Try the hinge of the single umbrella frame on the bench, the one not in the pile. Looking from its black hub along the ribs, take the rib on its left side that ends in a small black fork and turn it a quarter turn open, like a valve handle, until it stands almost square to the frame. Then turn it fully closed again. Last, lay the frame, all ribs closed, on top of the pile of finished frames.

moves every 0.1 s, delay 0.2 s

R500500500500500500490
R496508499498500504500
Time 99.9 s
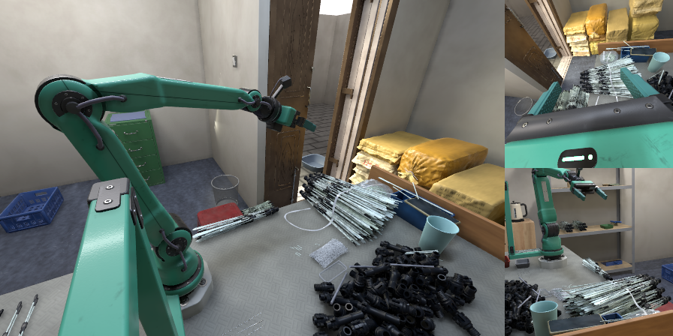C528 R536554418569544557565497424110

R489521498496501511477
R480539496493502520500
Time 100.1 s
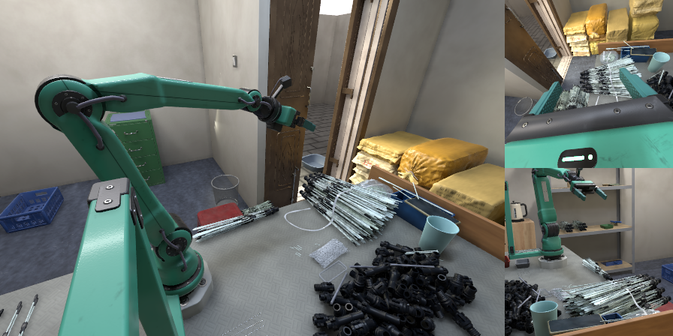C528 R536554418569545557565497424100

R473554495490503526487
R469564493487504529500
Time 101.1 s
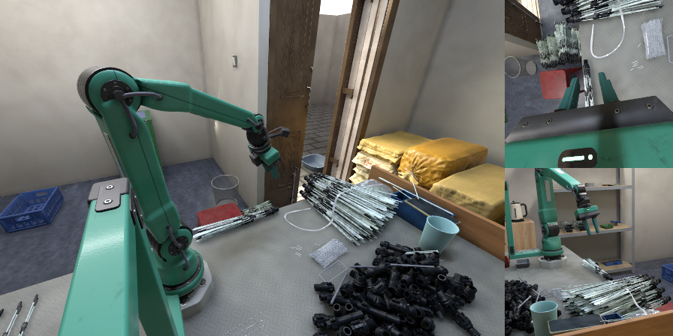C528 R516600413529591529552510415036

R476569494485505516493
R478569494486505514500
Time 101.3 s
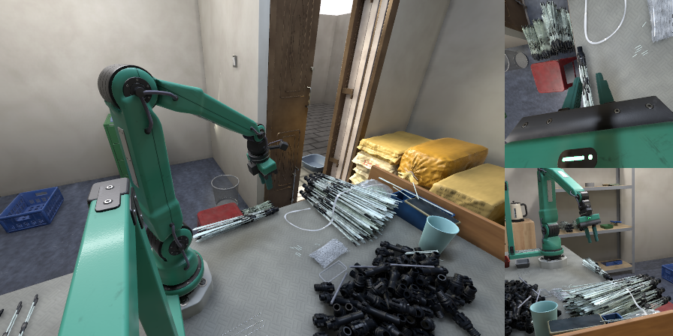C528 R511611412519596520549509413027

R480569495487504512500
R484561495490503509500
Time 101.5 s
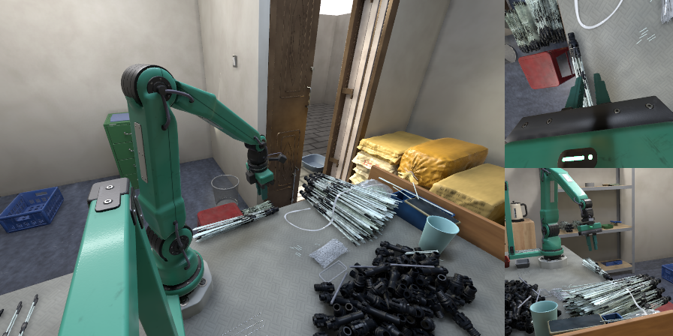C528 R508622411511599512546506411020

R490549497493502506500
R494533498
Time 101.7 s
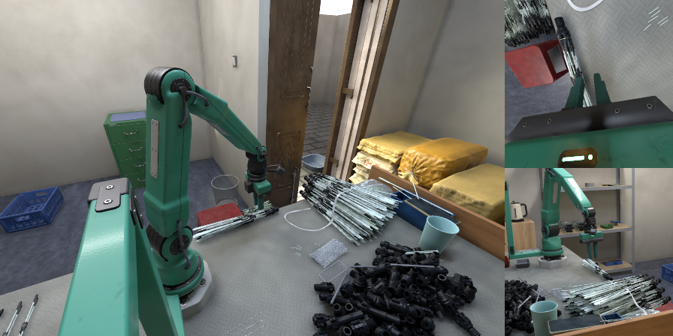C528 R505634410504600505543502410020

hold
R499507500
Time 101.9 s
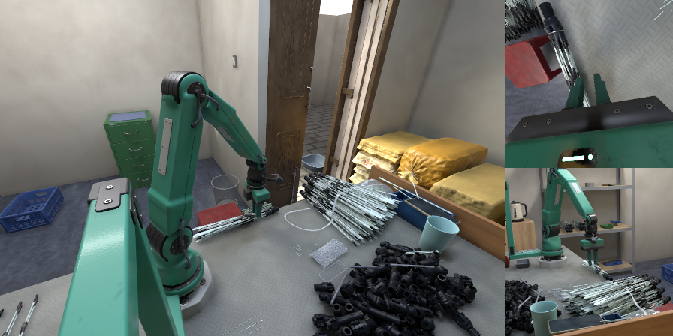C528 R503641410501600501542500409020

hold
hold
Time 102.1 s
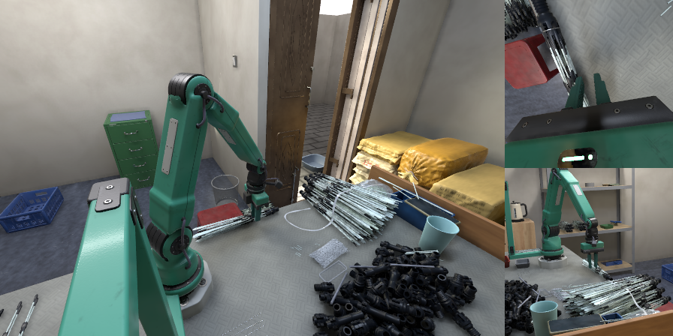C528 R502644410500600500542500409020

hold
R500501501
R498503502500499500500
R497505503500498500500
